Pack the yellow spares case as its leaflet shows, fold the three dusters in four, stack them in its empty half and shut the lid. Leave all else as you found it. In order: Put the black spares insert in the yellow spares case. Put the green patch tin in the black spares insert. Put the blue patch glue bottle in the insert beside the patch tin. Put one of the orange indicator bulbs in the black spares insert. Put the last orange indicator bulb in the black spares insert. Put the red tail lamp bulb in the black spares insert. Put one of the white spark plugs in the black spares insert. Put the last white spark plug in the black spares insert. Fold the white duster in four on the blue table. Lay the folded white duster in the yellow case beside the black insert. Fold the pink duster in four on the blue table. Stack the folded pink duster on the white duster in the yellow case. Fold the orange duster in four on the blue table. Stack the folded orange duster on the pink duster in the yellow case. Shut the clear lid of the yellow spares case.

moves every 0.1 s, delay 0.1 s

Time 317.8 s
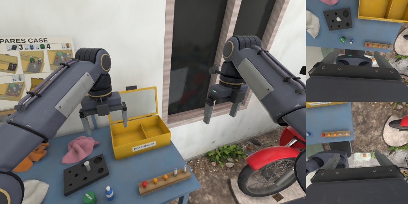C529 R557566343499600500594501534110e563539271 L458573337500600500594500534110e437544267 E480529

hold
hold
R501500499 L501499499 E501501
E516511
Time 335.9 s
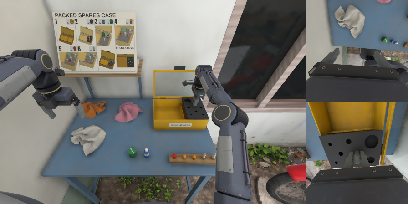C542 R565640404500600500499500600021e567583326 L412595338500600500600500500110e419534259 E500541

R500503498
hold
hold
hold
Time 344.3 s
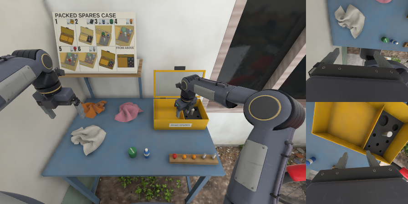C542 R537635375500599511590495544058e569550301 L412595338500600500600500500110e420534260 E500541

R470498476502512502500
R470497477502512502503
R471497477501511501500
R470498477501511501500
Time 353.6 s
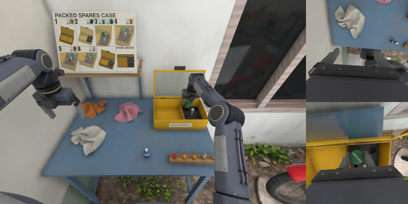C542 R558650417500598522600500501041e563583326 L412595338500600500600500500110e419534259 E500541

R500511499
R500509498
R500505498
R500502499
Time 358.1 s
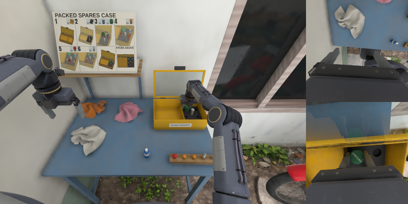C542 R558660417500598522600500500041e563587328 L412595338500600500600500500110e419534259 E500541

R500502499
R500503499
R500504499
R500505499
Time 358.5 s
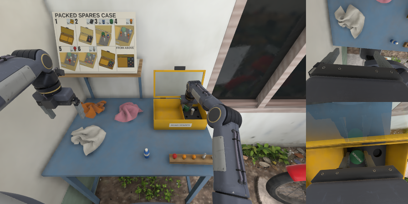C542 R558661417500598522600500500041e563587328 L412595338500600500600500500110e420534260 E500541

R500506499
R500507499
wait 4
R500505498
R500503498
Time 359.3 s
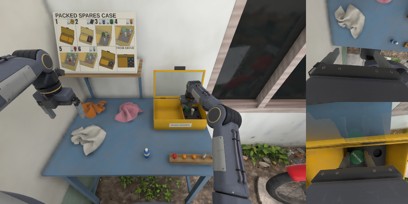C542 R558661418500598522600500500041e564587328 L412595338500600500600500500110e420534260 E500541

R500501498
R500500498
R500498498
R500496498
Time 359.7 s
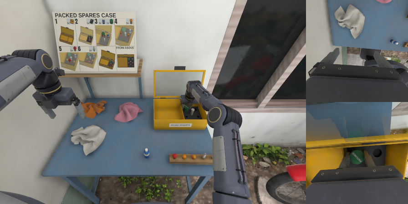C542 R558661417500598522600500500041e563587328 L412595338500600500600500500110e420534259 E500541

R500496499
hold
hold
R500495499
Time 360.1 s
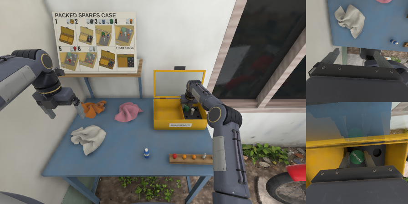C542 R558660417500598522600500500041e563587328 L412595338500600500600500500110e420534259 E500541

R500491499
R500489499
R500490499
R501490499
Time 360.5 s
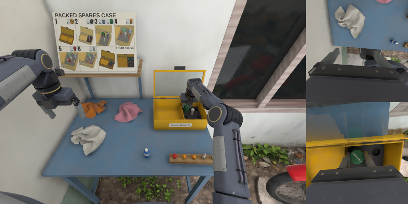C542 R558657417500598522600500500041e563585327 L412595338500600500600500500110e420534259 E500541

R501491499
R500496498
R500503498
R501506499
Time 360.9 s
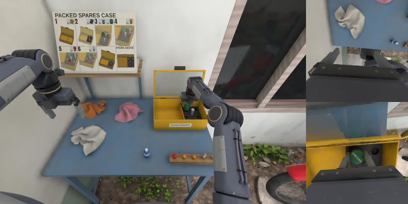C542 R558655417500598522600500500041e563585327 L412595338500600500600500500110e420534259 E500541

R501507499
R500505499
R500504499
R500504499
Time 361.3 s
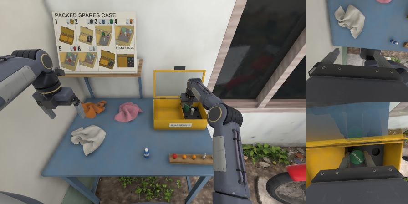C542 R558658417500598521600500500041e563586327 L412595338500600500600500500110e420534259 E500541

R500504499
R500504498
R500504498
R501504499
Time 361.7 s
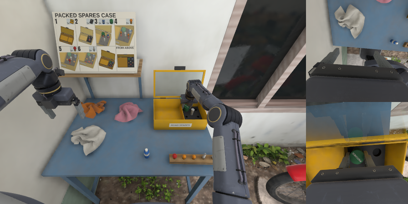C542 R558660417500598522600500500041e563586328 L412595338500600500600500500110e420534259 E500541

R501504499
R500504499
R500505499
hold
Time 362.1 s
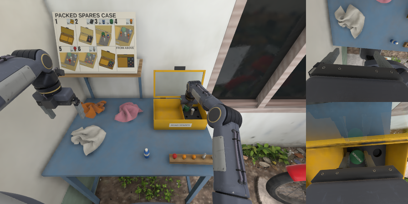C542 R558661418500598522600500500041e563587328 L412595338500600500600500500110e420534260 E500541

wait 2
R500502499
R500500499
R500499499
hold
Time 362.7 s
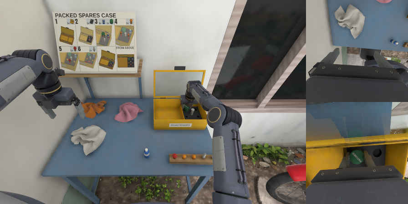C542 R558661417500598522600500500041e563587328 L412595338500600500600500500110e420534260 E500541

hold
R500499498500500500509
hold
R500499499
hold
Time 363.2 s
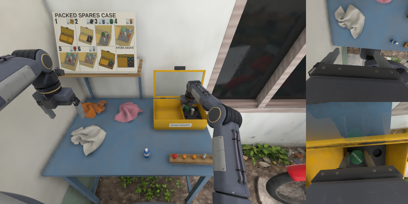C542 R558661417500598521600500500042e563587328 L412595338500600500600500500110e420534259 E500541

R500499499500500500509
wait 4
R500498499
R500497499
R500497499
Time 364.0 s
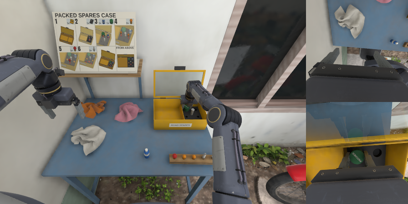C542 R558661417500598521600500500042e563587328 L412595338500600500600500500110e419534259 E500541

R500497498
hold
hold
hold
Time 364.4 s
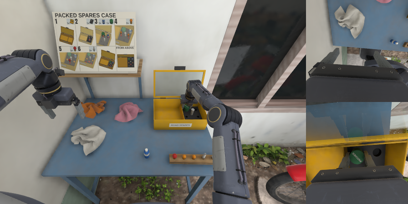C542 R558660417500598521600500500042e563587328 L412595338500600500600500500110e420534259 E500541

R500500499500500500490
R500502499
R500502499
R501502499
R501501499
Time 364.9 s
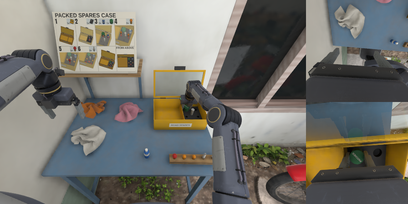C542 R558661417500598521600500500041e563587328 L412595338500600500600500500110e420534259 E500541

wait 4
R500501499500500500510
R500501499500500500506
hold
hold
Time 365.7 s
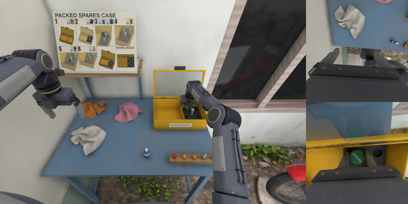C542 R558661417500598521600500500048e563588328 L412595338500600500600500500110e419534260 E500541

hold
hold
hold
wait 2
R501490498
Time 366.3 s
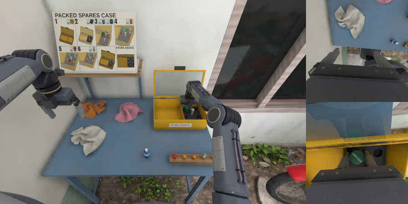C542 R558662417500598521600500500047e563588328 L412595338500600500600500500110e420534259 E500541

R501481497
R500477497
R500477497e502492495
R501473491e507484492
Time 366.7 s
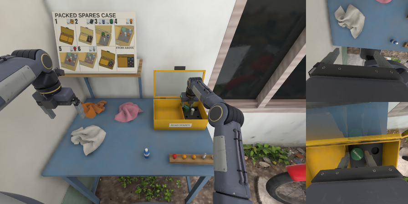C542 R558653416500598521600500501047e564583326 L412595338500600500600500500110e420534259 E500541

R501470485
R500469482
R500470483
R501482489500500500500
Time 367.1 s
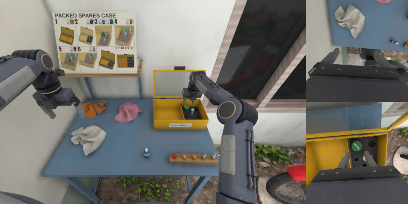C542 R558640410500598522600500500047e567571320 L412595338500600500600500500110e420534260 E500541

hold
R500500499
hold
R499499498
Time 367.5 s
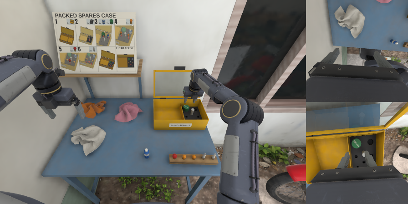C542 R558639409500598521600500500047e567570319 L412595338500600500600500500110e420534259 E500541

R494499492
R488499485500500500497
R480498478
R475498472
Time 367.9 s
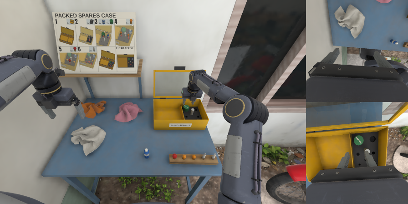C542 R553638404500598522600500500047e567565315 L412595338500600500600500500110e419534259 E500541

R472498468
R473498469500500500497
R473498470
R472498469
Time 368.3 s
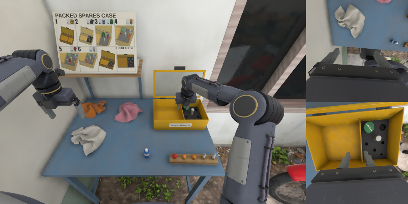C542 R540638390501598522600499500042e565555307 L412595338500600500600500500110e420534260 E500541

R473498469
R473498469
R473498469
R473499469500500501496
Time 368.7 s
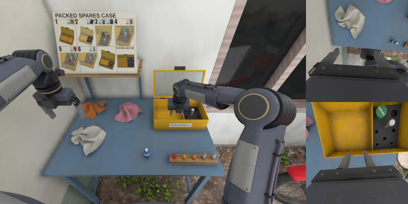C542 R528637377501598522600499500042e561548301 L412595338500600500600500500110e420534260 E500541

R475502470
R476505470500500500495
R476507470
R475507470
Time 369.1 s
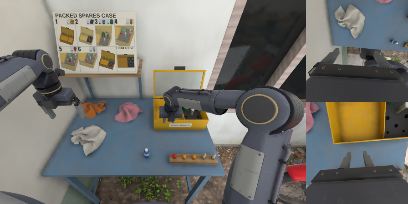C542 R517639364501598522600499500037e557544296 L412595338500600500600500500110e420534260 E500541

R475506470
R476506470
R476507470
R476507470499500500496e490498497
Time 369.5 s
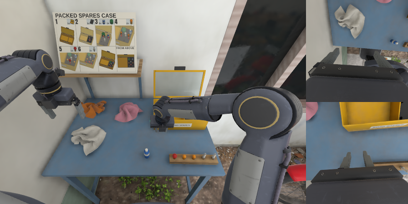C542 R506643351501598522600499500037e552541293 L412595338500600500600500500110e420534260 E500541

R476507470
R475507469500499501495
R476506470
R478506472500500500500
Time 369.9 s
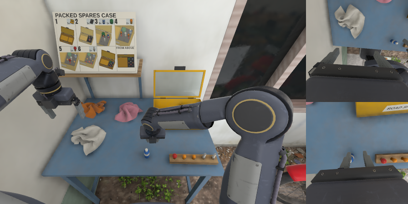C542 R495646339500598522600500501037e546540291 L412595338500600500600500500110e420534260 E500541

R482505477
R489503485
R495501493
R499500497
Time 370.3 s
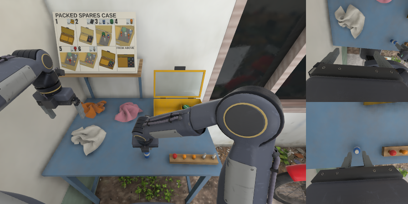C542 R489647332501598522600499500032e542540290 L412595338500600500600500500110e420534260 E500541

hold
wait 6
R501500500
hold
hold
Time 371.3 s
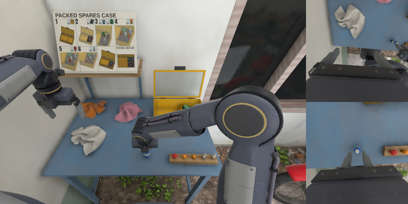C542 R489647332500598522600499500032e542540290 L412595338500600500600500500110e420534260 E500541

R501499499
R501500499500500500497
R501507500
R501515502
R501518503500500501500
R501517502
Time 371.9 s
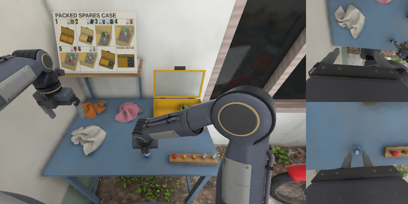C542 R489652333500598521600499500029e539541293 L412595338500600500600500500110e420534260 E500541

R502510501
hold
hold
hold
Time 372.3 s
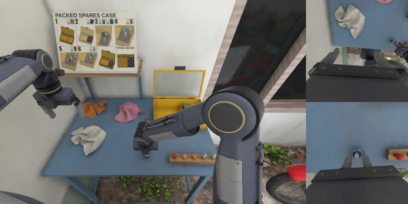C542 R490656334500598521600500500029e538542294 L412595338500600500600500500110e420534260 E500541

hold
hold
R500500499500500500471
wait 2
R501499499
hold
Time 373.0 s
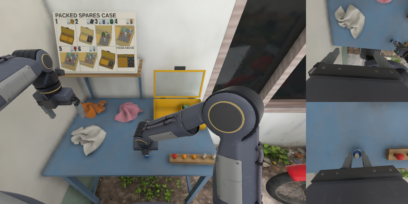C542 R489656334500598522600500500019e538542294 L412595338500600500600500500110e420534260 E500541

R502503499500500500500
hold
hold
hold
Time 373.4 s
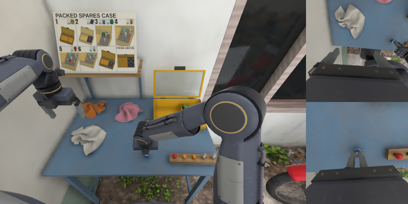C542 R489655334500598522600500501013e538542294 L412595338500600500600500500110e420534260 E500541

R503490502
R504477503
R504469503
R506468504
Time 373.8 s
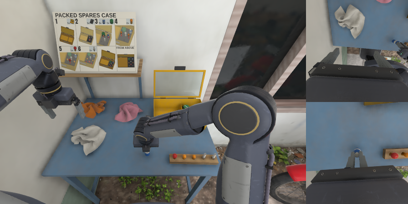C542 R490647335500598522600500501013e543540290 L412595338500600500600500500110e420534260 E500541

R514475511
R523484518
R528487522
R528487523501500499500
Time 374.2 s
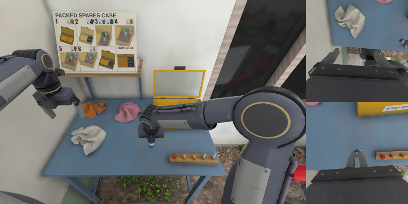C542 R499638342499598521600501501013e551538288 L412595338500600500600500500110e420534260 E500541

R528487523
R528487522
R528487522
R528487522
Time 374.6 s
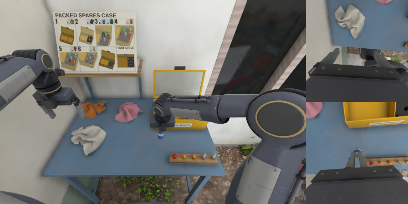C542 R511633352500598522600500501013e558539288 L412595338500600500600500500110e420534260 E500541

R528487523
R528487522
R528486522
R527488522
